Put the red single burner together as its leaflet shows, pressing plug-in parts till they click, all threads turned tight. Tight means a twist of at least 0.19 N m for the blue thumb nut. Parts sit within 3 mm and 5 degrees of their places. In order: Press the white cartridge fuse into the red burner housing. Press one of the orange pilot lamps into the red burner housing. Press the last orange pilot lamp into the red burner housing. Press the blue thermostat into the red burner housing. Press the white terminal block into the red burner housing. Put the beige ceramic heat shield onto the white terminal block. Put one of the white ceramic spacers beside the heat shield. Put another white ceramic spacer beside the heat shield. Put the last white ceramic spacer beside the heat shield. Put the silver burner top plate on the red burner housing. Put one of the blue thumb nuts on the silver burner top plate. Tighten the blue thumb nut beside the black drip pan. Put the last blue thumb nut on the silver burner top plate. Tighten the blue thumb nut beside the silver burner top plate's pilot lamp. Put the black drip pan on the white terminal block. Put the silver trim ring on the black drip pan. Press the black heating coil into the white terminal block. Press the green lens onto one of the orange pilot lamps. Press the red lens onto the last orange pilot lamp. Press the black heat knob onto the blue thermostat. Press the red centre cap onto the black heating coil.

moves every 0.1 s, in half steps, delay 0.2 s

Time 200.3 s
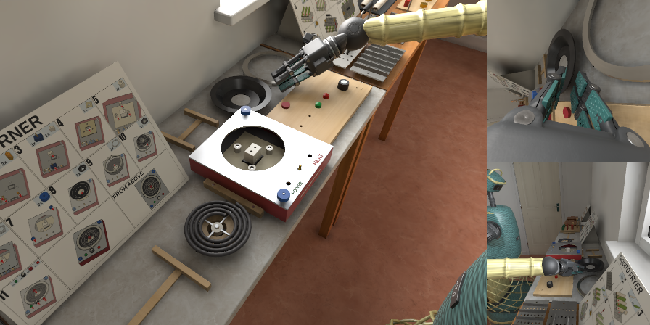C548 R532656469417550476548587514020e695601459

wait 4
R488506497
R477514493
R473516491499498498500e472494509
R475514491e472500509
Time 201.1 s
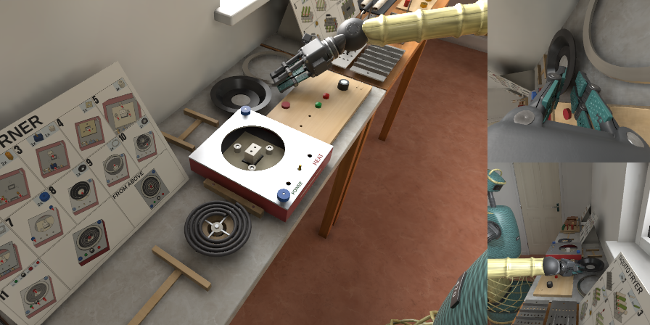C548 R529658468417550476548587514020e692600460

R481510495
R486508495
R492504496
R495502496
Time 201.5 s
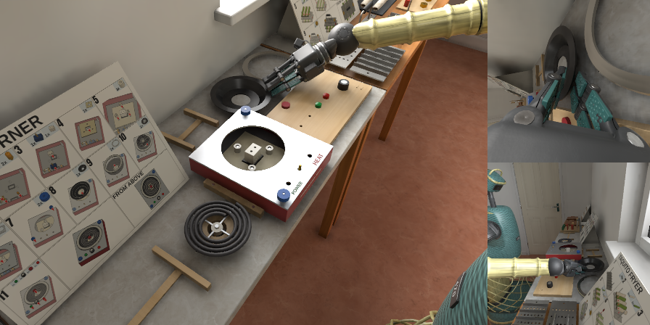C548 R525660467417550475548587514020e688600461

hold
hold
R500498500500500500480
hold
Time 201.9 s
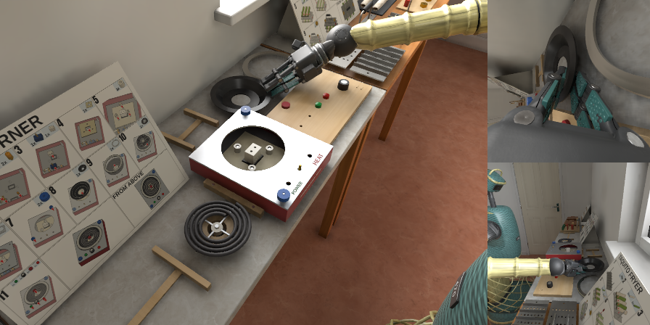C548 R524661467417550475548587514020e687599462

hold
R500500497
R500502497500500497500
hold
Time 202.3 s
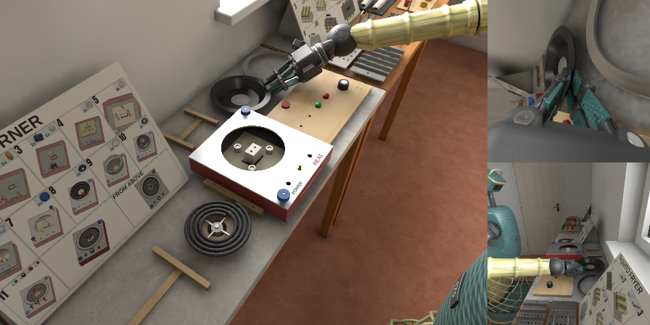C548 R524661467417549475547587514007e687600462

hold
hold
R492476496
R484448495
R475422491
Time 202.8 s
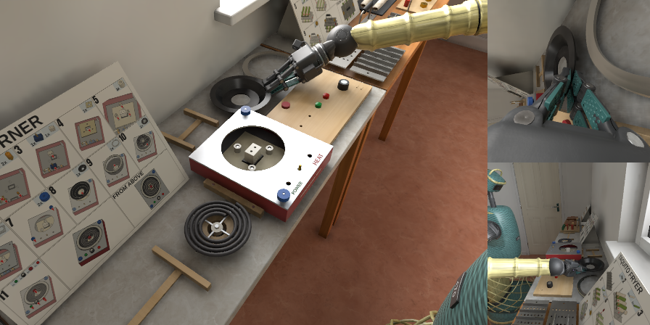C548 R524661467417549475547587514007e687600462

R471408489
R473398491
R478398491502498499500
R486398485501490502500e492474496
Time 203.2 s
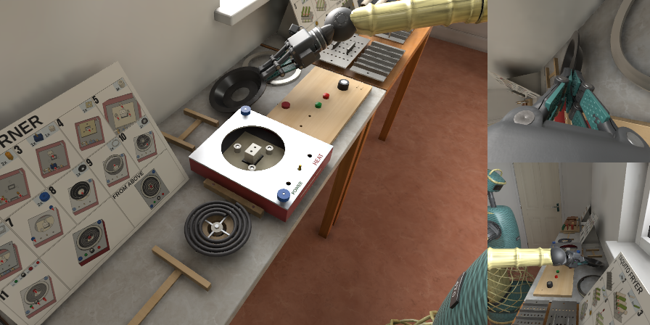C548 R520646465417550475548587514003e684592461

R496410472498484501500e496488498
R504436449498480501500e499494498
R507462424501476502500e500498500
R508482408501474502500
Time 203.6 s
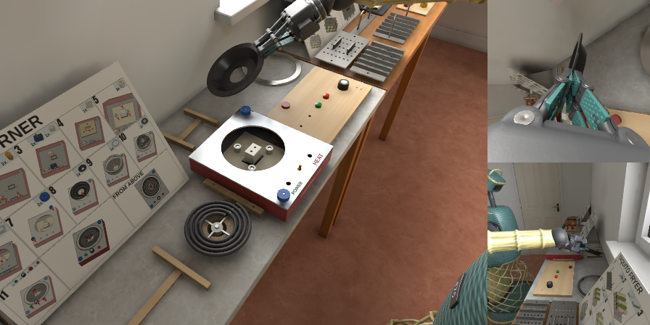C548 R517624461420551469548586518003e682584460

R509492407498472501500
R509498407498472501500
R506500407498474501500
R507500404500474500500
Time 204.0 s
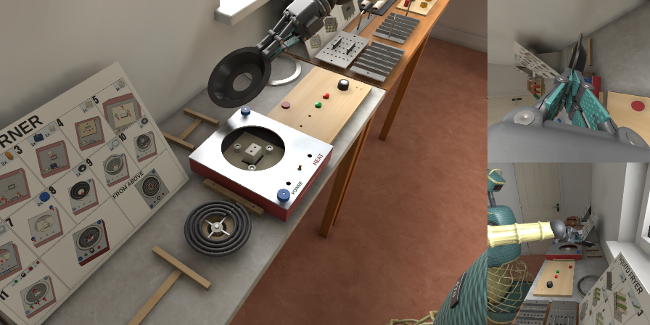C548 R519620445426551456544586526003e682584460

R508502405500474500500
R507506411500478500500e481500505
R507508421498482501500
R506510440
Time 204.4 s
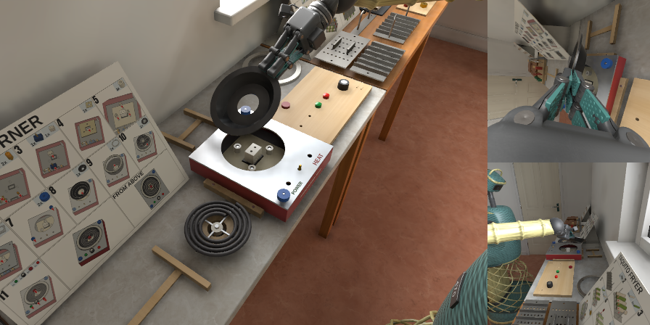C548 R521620425436551443538586534003e678582461

R504510462498494501500
R501510479
R500508490
R502504496
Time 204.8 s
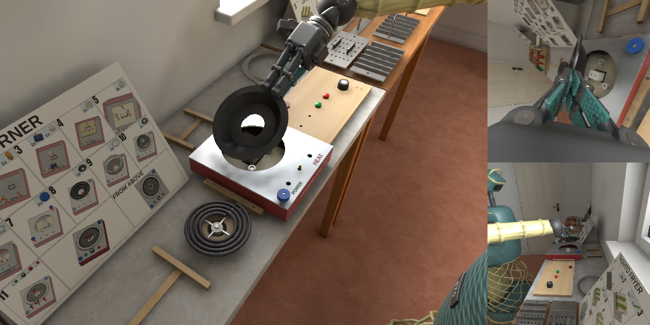C548 R522622412441551437535586537003e675583461

hold
hold
R499500498
hold
